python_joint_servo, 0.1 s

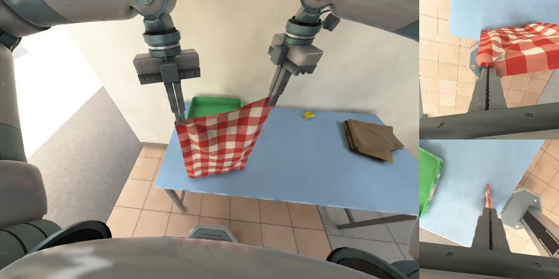R joints 109 38 -85 111 110 -99 147, 525 -160 496, 0 0 -100, -95 -33 0, 2. L joints 113 36 -87 123 122 -91 108, 416 115 496, -13 -5 -99, 33 -95 0, 2. Torso joints 861. Base. Head 5 52. Camera 131 6 779, 61 5 -79, 9 -100 0
right.servo_j([1.894, 0.655, -1.491, 1.945, 1.916, -1.725, 2.567])
right.gripper.move(0.002)
left.servo_j([1.966, 0.623, -1.511, 2.152, 2.129, -1.585, 1.890])
left.gripper.move(0.002)
torso.move(0.861)
base.move(0.000, 0.000, 0.000)
head.move(0.089, 0.909)

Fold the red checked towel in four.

right.servo_j([1.869, 0.642, -1.503, 1.924, 1.885, -1.711, 2.551])
right.gripper.move(0.004)
left.servo_j([1.940, 0.632, -1.529, 2.141, 2.093, -1.582, 1.865])
left.gripper.move(0.000)
